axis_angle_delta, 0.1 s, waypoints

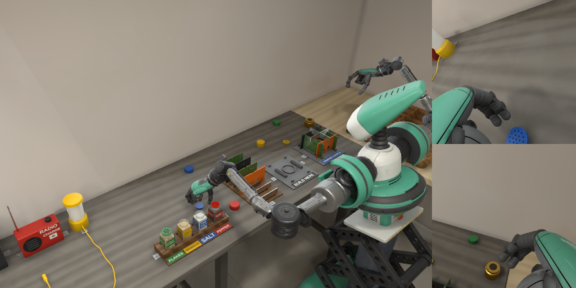R 446 -358 301, 14 45 -88, 99 -5 13, 60, tips 16 9 125, 24 84 125, 6 84 125, -10 41 66, -22 39 59. L 490 566 39, 0 0 -100, -69 -72 0, 54, tips 15 -12 125, 24 -81 125, 7 -81 125, -10 -40 66, -22 -39 59. Base. Camera -500 1246 1130, 66 -51 -56, -61 -79 0

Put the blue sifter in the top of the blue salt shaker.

right position: 0.0 0.0 0.0; rotation: 0.81 0.56 -0.15 0.9; gripper: 6.1; thumb: 0.0 -0.1 0.0; index: 0.0 -0.1 0.0; middle: 0.0 0.0 0.0; ring: 0.0 0.0 0.0; little: 0.1 0.0 0.0
left position: 0.3 0.2 -0.4; rotation: -0.69 0.52 -0.51 0.1; gripper: 5.5; thumb: 0.0 0.0 0.0; index: 0.0 0.0 0.0; middle: 0.0 0.1 0.0; ring: 0.0 -0.1 0.0; little: 0.0 0.0 -0.1
base: 0.0 0.0 0.0
